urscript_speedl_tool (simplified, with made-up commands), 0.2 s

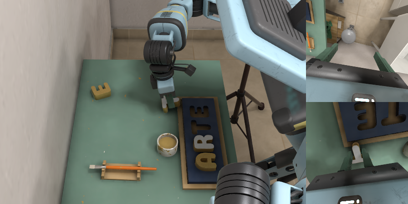R 75 985 921, 22 98 1, 6 -1 -100, 29. L 124 686 275, 0 100 0, 2 0 -100, 110. Base. Camera 1016, 1 73 68, 100 -2 0

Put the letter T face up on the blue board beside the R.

right: speedl(in_tool([-0.002, 0.001, 0.007, 0.00, 0.00, 0.00]), a=5)
right: rq_move(188)
left: speedl(in_tool([0.000, 0.000, 0.000, 0.00, 0.00, 0.00]), a=5)
left: rq_move(0)
set_base([0.000, 0.000, 0.00])
